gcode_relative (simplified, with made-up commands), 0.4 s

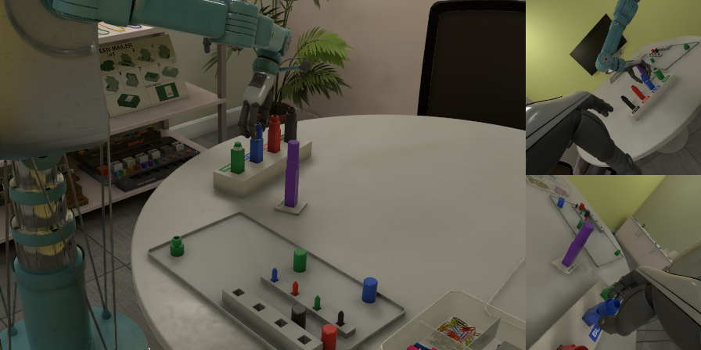R 469 -219 126, 0 1 -100, -93 -37 0, 36, tips 15 21 125, 21 72 126, 4 72 125. L 592 103 234, 4 -26 -97, -17 95 -26, 96, tips 15 12 123, 21 -106 124, 4 -106 125. Base. Camera -444 -1375 747, 56 69 -45, 78 -62 2

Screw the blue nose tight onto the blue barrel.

T1 G91 G1 X0.0 Y0.0 Z0.0 A0.0 B0.0 C-4.2 S21.7
T1 M100 (thumb) -0.2 7.0 0.0
T1 M100 (index) 0.0 -6.9 0.0
T1 M100 (middle) 1.0 -6.1 0.0
